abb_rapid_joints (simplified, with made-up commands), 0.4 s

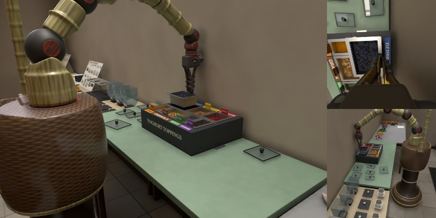R joints -7 42 22 62 0 55 -82, 757 91 194, -1 0 -100, 100 -2 -1, 3. Torso joints 324. Base. Camera -120 -944 491, 53 80 -29, 83 -56 -3
MoveAbsJ [-7.1,41.6,22.3,61.7,-0.1,54.8,-82.0], v10, fine, tool0;
g_MoveTo 3.3;
Set_torso [323.6];
Set_base [0.0,0.0,0.0];

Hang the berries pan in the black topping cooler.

MoveAbsJ [-7.0,45.0,22.5,59.8,-0.3,54.0,-82.4], v100, fine, tool0;
g_MoveTo 0.0;
